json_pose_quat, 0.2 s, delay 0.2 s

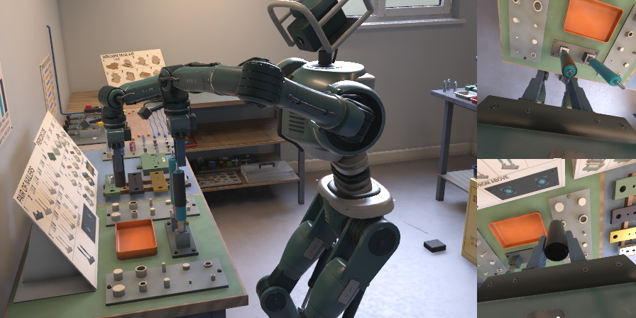R 616 -159 971, 1 -1 -100, 1 -100 1, 33. L 454 85 1056, 0 0 -100, 2 -100 0, 45. Base. Camera 581 1391 1498, -20 -92 -33, -98 22 -3
{"right": {"position": [0.616, -0.159, 0.971], "rotation": [0.005, 1.000, 0.004, 0.004], "gripper": 0.033}, "left": {"position": [0.454, 0.085, 1.056], "rotation": [0.000, 1.000, 0.008, -0.002], "gripper": 0.045}, "base": [0.000, 0.000, 0.000]}

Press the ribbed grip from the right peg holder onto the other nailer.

{"right": {"position": [0.557, -0.117, 1.042], "rotation": [0.004, 1.000, 0.005, 0.001], "gripper": 0.000}, "left": {"position": [0.450, 0.167, 1.061], "rotation": [0.000, 1.000, 0.008, -0.003]}}
